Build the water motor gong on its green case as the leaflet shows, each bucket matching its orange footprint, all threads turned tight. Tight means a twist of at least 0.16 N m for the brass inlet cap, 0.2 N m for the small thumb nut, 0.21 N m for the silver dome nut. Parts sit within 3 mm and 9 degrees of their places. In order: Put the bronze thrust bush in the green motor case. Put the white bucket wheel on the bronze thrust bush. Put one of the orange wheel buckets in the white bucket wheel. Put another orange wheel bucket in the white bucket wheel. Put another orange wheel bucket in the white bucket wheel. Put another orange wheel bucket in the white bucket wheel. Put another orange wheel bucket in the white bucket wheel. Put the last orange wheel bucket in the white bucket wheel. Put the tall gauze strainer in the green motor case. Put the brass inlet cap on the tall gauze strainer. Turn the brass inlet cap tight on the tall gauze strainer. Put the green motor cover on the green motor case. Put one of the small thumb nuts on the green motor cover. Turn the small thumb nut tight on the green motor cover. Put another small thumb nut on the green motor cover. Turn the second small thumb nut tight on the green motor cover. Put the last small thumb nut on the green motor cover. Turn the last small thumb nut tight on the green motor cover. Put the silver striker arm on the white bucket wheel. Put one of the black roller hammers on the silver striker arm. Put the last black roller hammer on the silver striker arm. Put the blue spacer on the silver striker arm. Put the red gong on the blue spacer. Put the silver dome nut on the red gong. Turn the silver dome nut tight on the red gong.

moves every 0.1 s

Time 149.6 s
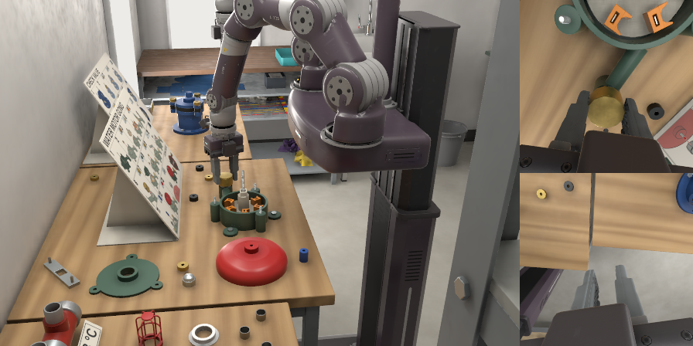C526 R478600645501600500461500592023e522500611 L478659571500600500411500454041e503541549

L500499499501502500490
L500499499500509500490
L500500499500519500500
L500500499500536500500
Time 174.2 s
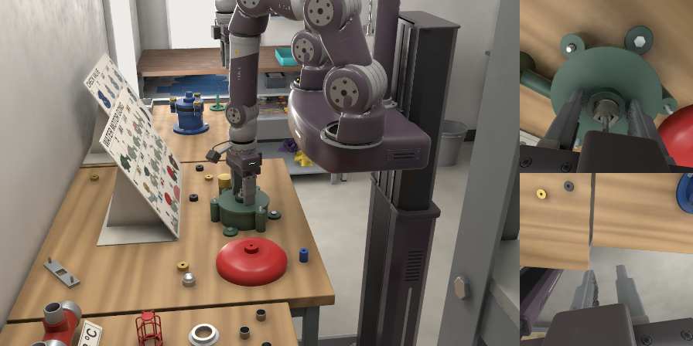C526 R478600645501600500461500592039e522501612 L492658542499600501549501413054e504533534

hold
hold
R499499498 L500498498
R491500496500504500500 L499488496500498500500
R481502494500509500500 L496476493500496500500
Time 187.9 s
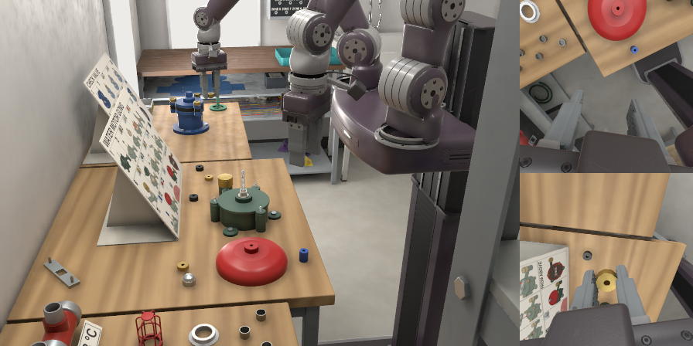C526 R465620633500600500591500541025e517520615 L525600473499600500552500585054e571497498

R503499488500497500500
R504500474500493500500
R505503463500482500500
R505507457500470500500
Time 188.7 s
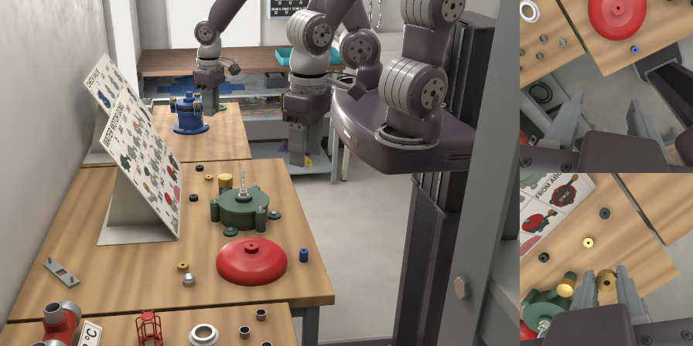C526 R468625606500600501530499595025e517519602 L525600473499600500552500585054e571497498

R504507474499455501500
R504507473499455500500
R504507473500454500500
R503508473500454500500
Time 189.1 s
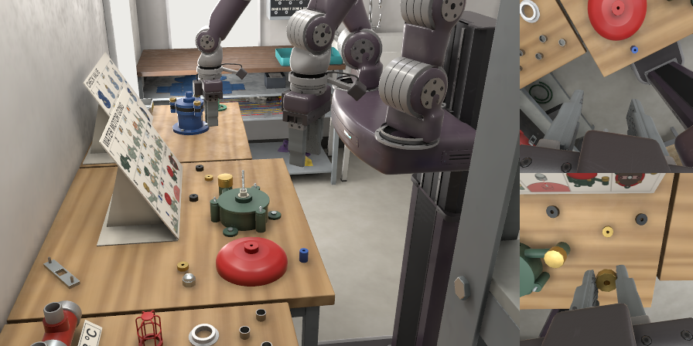C526 R469629595500600500463500593025e516520596 L525600473499600500552501585054e571497498

R503508474500455501500
R504508474500455501500
R504508474500455500500
R504508474500454500500
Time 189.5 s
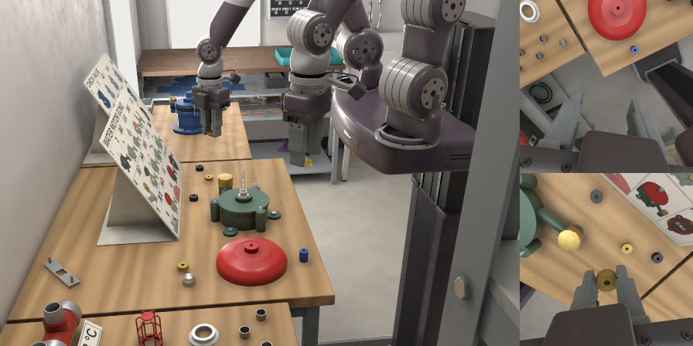C526 R471633584500600500413500549025e515522590 L525600473499600500552501585054e571497498

R504508474500454500500
R503508474500454501500
R503508474500454501500
R504508474500454500500
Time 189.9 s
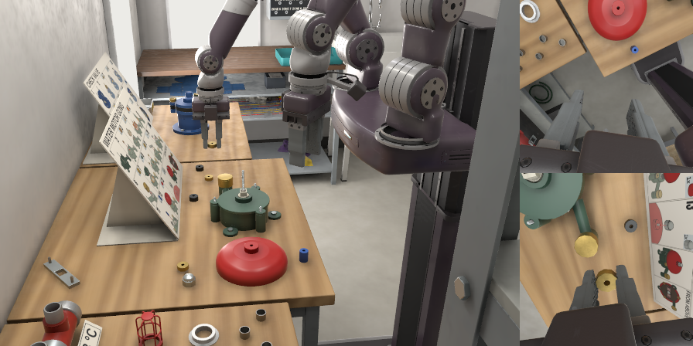C526 R472637572500600500402500482025e514524584 L525600473499600500552500585054e571497498

R504509474500455500500
R504509474500455500500
R504509474500454500500
R503509474499455500500
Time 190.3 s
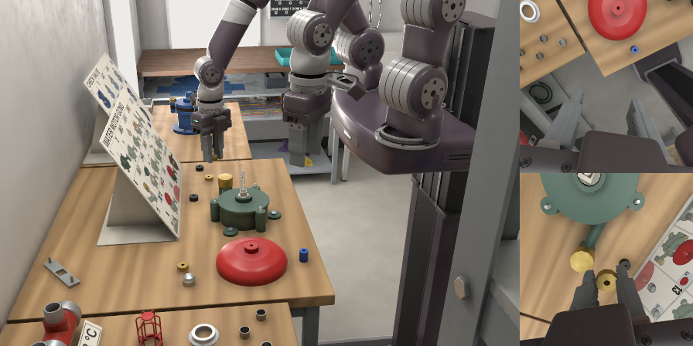C526 R473641561501600500435501424025e513528577 L525600473499600500552500585054e571497498

R503511471499455500500
R504513468500457501500
R505515465500464501500
R505516464499472500500
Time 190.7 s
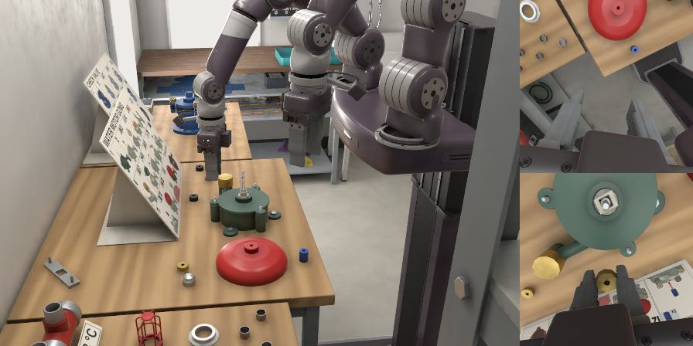C526 R475648547501600501488501401025e512534568 L525600473499600500552501585054e571497498

R504516471499483500500
R503514480499492500500
R502507491
hold
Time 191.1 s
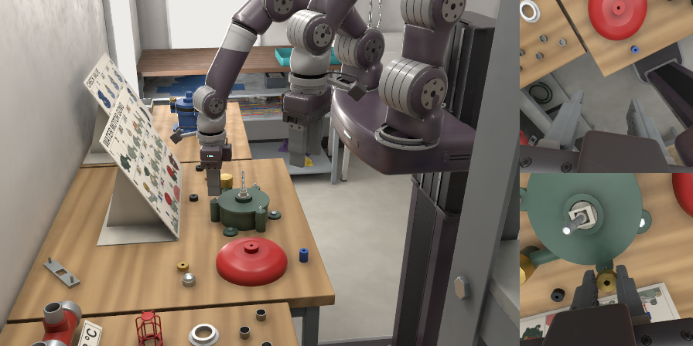C526 R475652539501600500500500400025e511540562 L525600473499600500552500585054e571497498

R501499501
hold
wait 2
R501500502
R501502503
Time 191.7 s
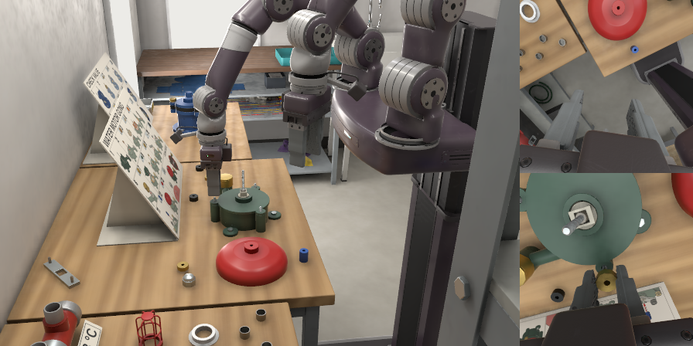C526 R475653539501600500499500400025e511540562 L525600473499600500552500585054e571497498

R501506503
R501510502
R500511501500500501500
R500509501
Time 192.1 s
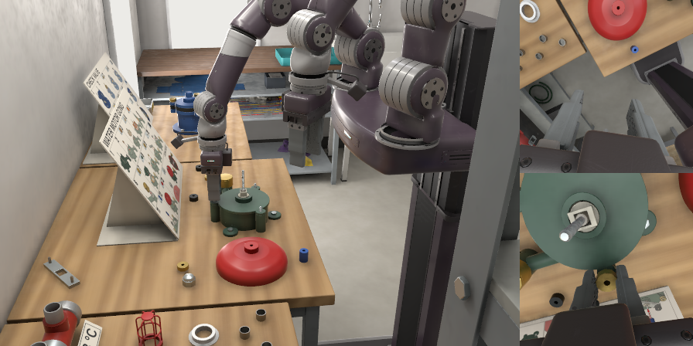C526 R475656540501600500499500400025e510543561 L525600473499600500552500585054e571497498

R501505501
R501501501
R501501501500500500500
hold
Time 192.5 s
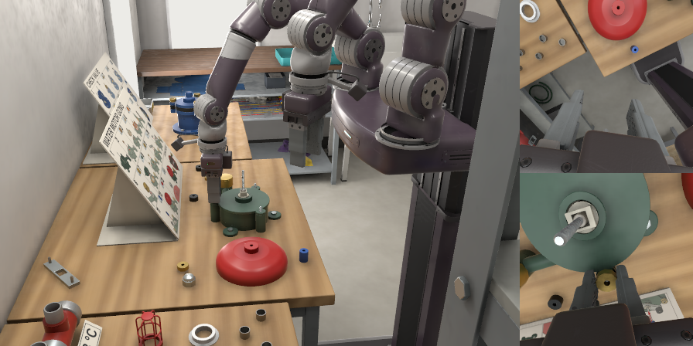C526 R475658540501600500500500400025e510544561 L525600473499600500552500585054e571497498

R501501501500504500500
R501501501500524500500
R501501501500545500500
R501501501500556500500
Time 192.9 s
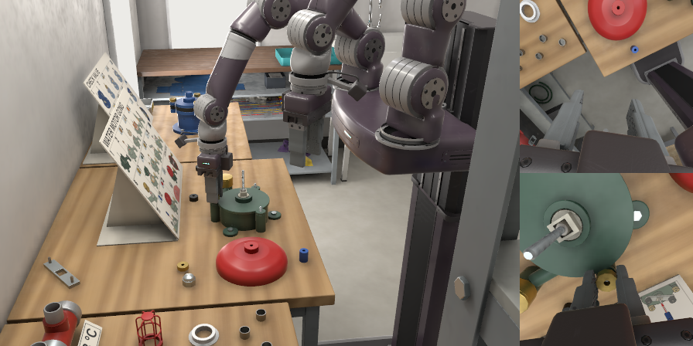C526 R475658540500600500467500406025e510544561 L525600473499600500552500585054e571497498

R501501501500558500500
R501501501500559500500
R501501501500558500500
R501501501500557500500
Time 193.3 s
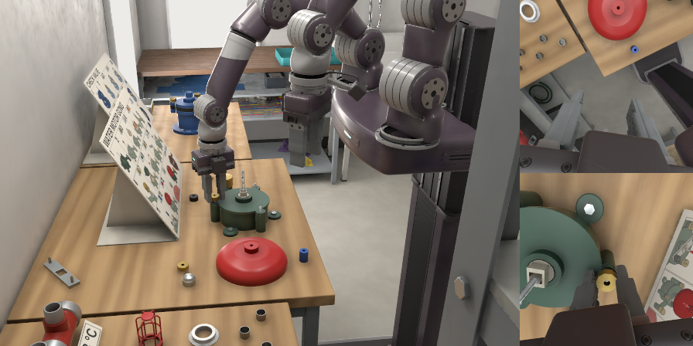C526 R475658540500600501407501463025e510544561 L525600473499600500552500585054e571497498

R501501501499558500500
R500501501499558500500
R500501501500558500500
R500501501500558500500
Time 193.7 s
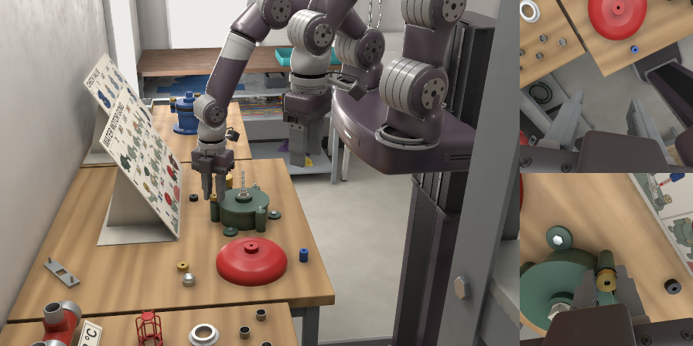C526 R475658540500600501411500546025e510544561 L525600473499600500552500585054e571497498

R500501501499558500500
R501501501499558500500
R501501501499558500500
R501501501499558500500
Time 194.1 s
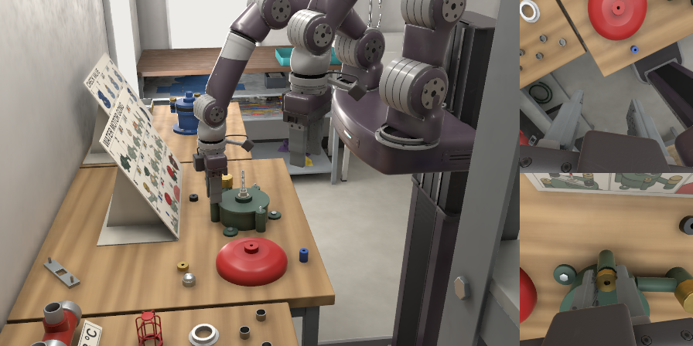C526 R475658540500600501476499597025e510544561 L525600473499600500552500585054e571497498

R501500501499558500500
R501500502499558500500
R501500502499558500500
R501500501499558500500
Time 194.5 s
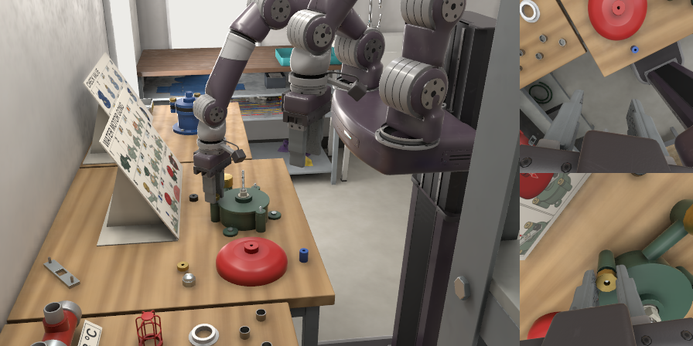C526 R475658540501600501557499582025e509544561 L525600473499600500552500585054e571497498

R501500501499558500500
R501500501499558500500
R501500501499559500500
R501500501500559501500
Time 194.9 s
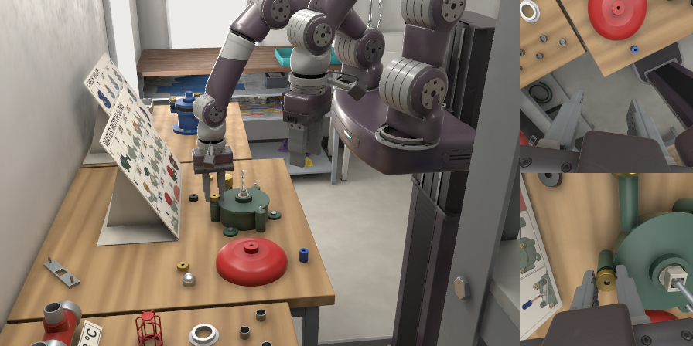C526 R475658540501600500599499510025e509544561 L525600473499600500552500585054e571497498

R501500501500558500500
R501500501500559500500
R501500501500554501500
R501500501500535500500
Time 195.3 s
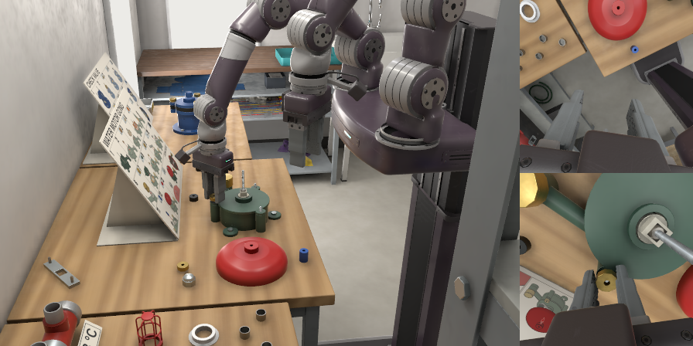C526 R475658540501600500575500433025e510544561 L525600473499600500552500585054e571497498

R501500501500513500500
hold
hold
R501500501500500500510
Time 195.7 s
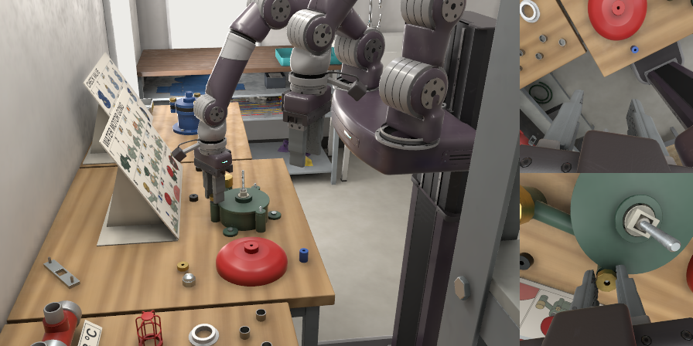C526 R475658540501600500566500425025e510544561 L525600473499600500552500585054e571497498

hold
hold
hold
R501499501500487500500
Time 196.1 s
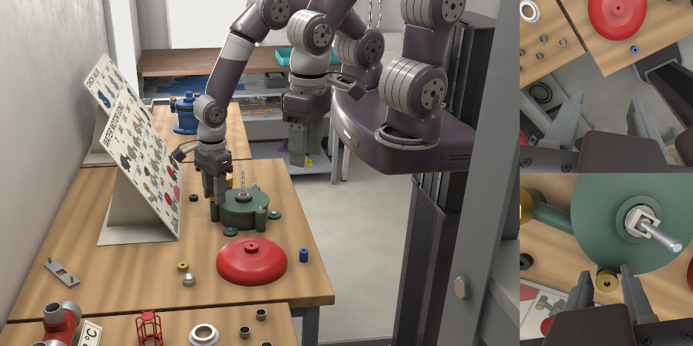C526 R475658540501600501568500427035e509544561 L525600473499600500552500585054e571497498

R501499501500465500500
R501499501500449501500
R501499500500444501500
R501499500500443500500
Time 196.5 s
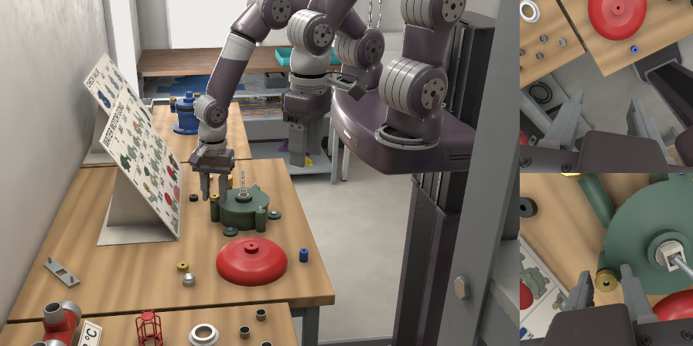C526 R475658540500600501600500492035e510544561 L525600473499600500552500585054e571497498

R501499501500443500500
R500499501500444500500
R501499501500443500500
R501499501500443500500
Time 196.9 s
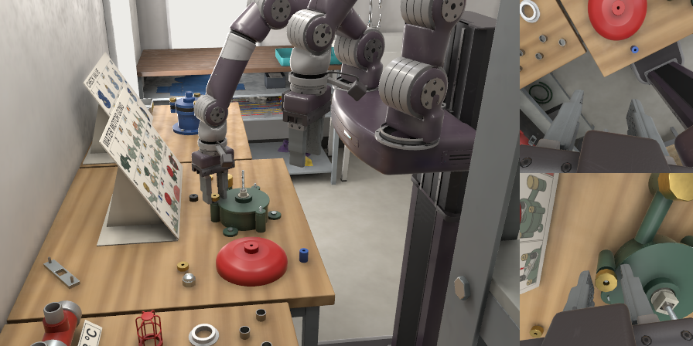C526 R475658540500600500572499569035e510544561 L525600473499600500552500585054e571497498

R501499501500443500500
R501499501500443500500
R501499501500443500500
R501499501500444500500
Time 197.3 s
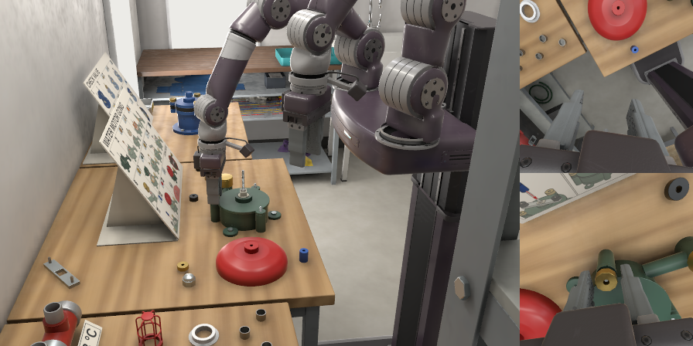C526 R475658540501600500496500600035e510544561 L525600473499600500552500585054e571497498

R500499500500444500500
R500499500500444500500
R501499501500443500500
R501499501500443501500
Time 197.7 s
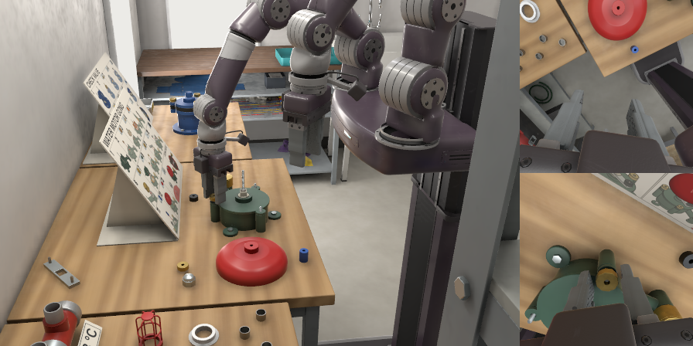C526 R475658540501600500423501564035e510544561 L525600473499600500552500585054e571497498

R501499501500444501500
R501499501500443500500
R501499501500443500500
R500499500500442501500
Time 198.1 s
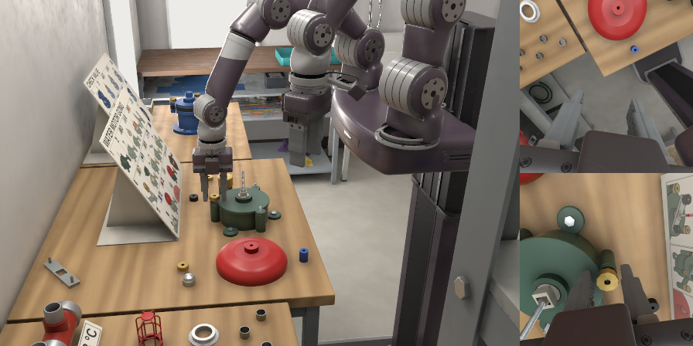C526 R475658540501600500401501485035e510544561 L525600473499600500552500585054e571497498

R500499500500443501500
R501499501500443500500
R501499501500444500500
R501499501500444501500
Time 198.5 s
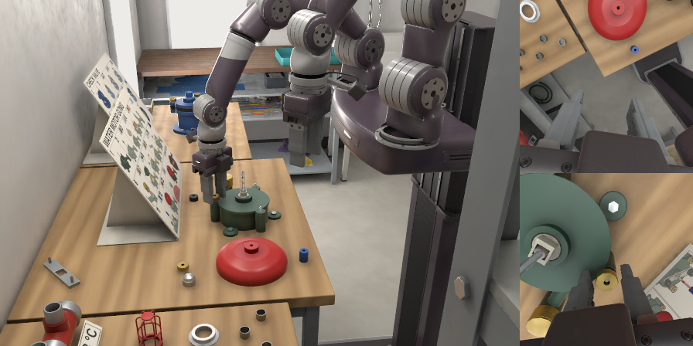C526 R475658540501600500446501416035e510544561 L525600473499600500552500585054e571497498

R501499501500443501500
R501499500500456500500
R501500500500478500500
R500500501500494500500
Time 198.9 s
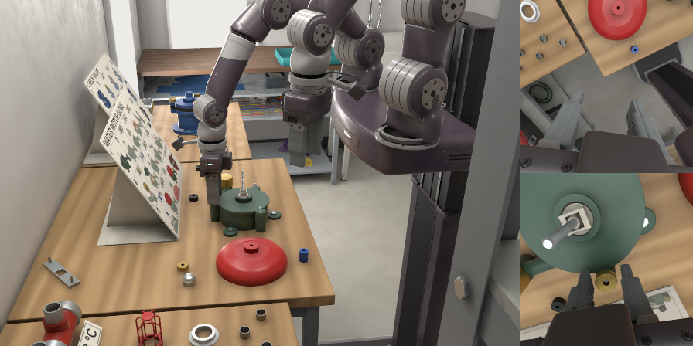C526 R475658540501600501494501400035e510544561 L525600473499600500552500585054e571497498

hold
hold
R501499501500501500465
hold
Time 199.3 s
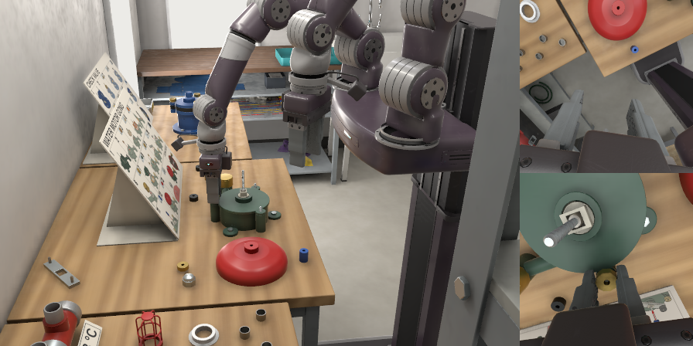C526 R475658540501600501494501400025e510544561 L525600473499600500552500585054e571497498

hold
hold
R501499500500504500500
R501499500500513500500
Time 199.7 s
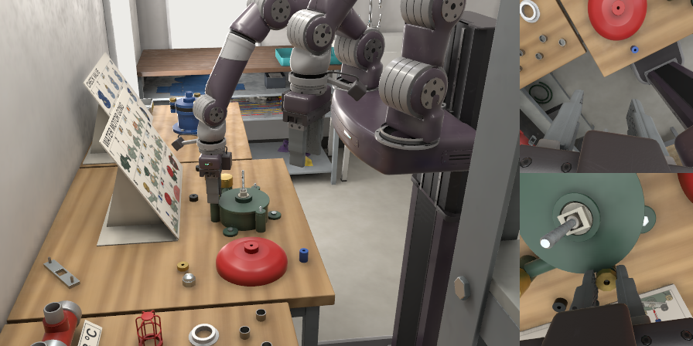C526 R475658540501600501489501401025e510544561 L525600473499600500552500585054e571497498

R501499500499528500500
R501499500500545500500
R501499500500555500500
R501499500500559500500
